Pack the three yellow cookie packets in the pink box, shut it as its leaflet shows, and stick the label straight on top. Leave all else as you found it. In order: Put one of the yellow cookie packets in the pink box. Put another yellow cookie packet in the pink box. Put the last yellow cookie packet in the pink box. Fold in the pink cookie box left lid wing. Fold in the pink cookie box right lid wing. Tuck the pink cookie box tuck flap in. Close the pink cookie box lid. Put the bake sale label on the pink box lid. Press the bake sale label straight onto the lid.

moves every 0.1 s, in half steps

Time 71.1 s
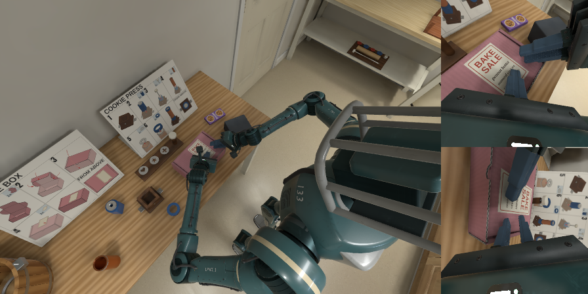C563 R498727365421560513440420509019e607676389 L495729354517563576597501478000e478693237

L513508485
hold
hold
L500508500
R500514500497500497540 L500504500498500499540
R500498500497500497540 L501484498496500499540
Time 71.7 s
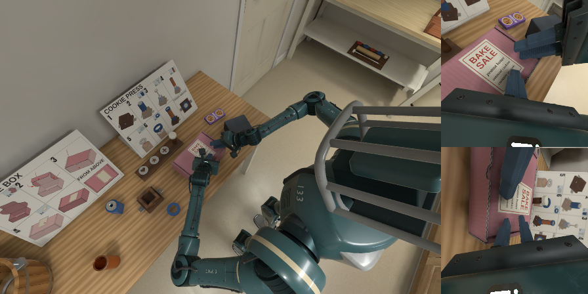C563 R498727365421560512440420509021e607675389 L497729352517563575597500478000e479693236

R504478499499502497540 L498460493498500499540
R522460503499506497540e512472514 L492442472500496500540
R537442508500508500500 L491438444500490500540
R553438513500512500500 L487444424500488500540
R565446514500514500500 L485452417500488500534
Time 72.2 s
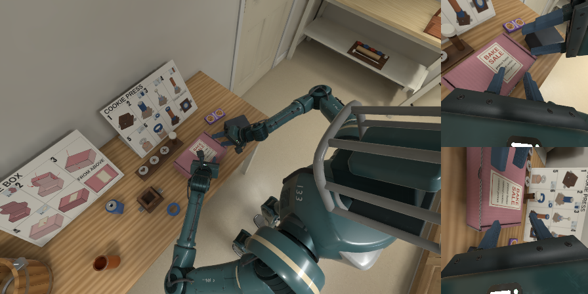C563 R505716366423561516440421513067e612669393 L495716342513564576599500484044e475688226

R568452516500514500500 L483456415498486499500
R565454514500514500500 L483456417500486500500
R553462513501512498500 L486464432500490500500
R539472510501510498500 L491474451500492500500
R519486506500506500500 L496486473
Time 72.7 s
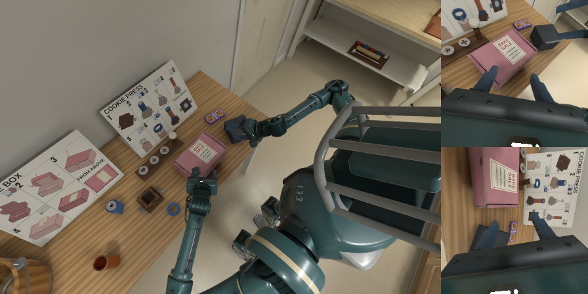C563 R520705370425562525441421520070e625663394 L491706323505564577600500494069e474676207

hold
hold
hold
hold
hold
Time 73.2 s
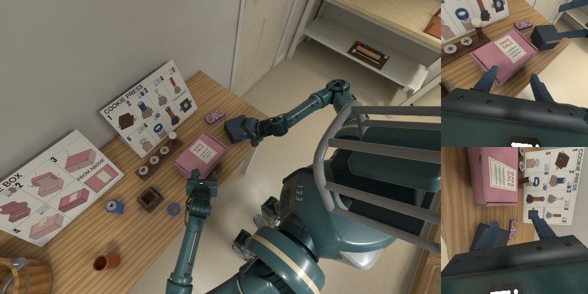C563 R521704370425562526442421520070e626663394 L491705322504564577600500495069e474675205

hold
hold
hold
hold
hold
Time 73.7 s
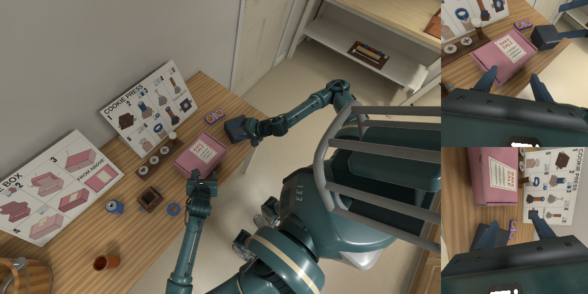C563 R521704370425562525442421520070e626663394 L491705322504564577600500495069e474675205

done
